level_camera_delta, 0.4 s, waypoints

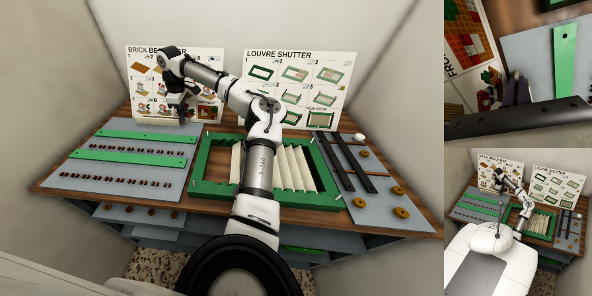R -169 373 546, 0 100 0, -12 0 -99, 6. Base. Camera 1240, 0 72 70, 100 0 0

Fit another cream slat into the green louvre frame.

R520500498500500500494 B500500500
